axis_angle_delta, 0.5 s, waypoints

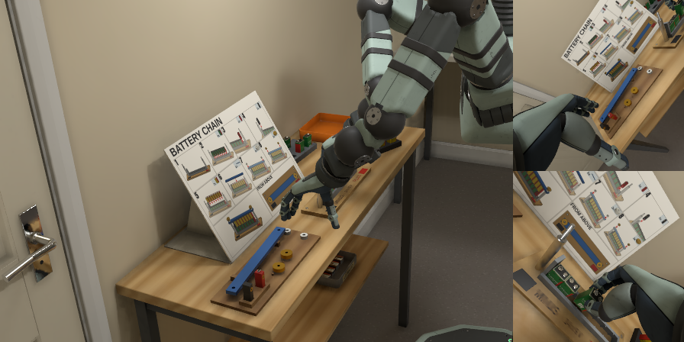R 437 -39 877, 1 -1 -100, 97 -26 1, 12, tips 13 27 104, 19 51 105, 5 51 105, -9 36 47. L 411 419 995, 0 0 -100, -94 34 0, 81, tips 13 10 103, 18 -89 104, 3 -89 105, -11 -90 102. Base. Camera 204 1479 1623, 26 -86 -43, -97 -25 -7

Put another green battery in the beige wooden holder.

right position: 0.3 0.7 -0.4; rotation: 0.60 -0.63 0.49 0.8; gripper: 0.0; thumb: 0.2 2.1 -0.8; index: -0.1 -1.1 -0.4; middle: 0.0 -1.0 -0.4; ring: 0.0 0.0 0.0
left position: 0.0 0.0 0.0
base: 0.0 0.0 0.0
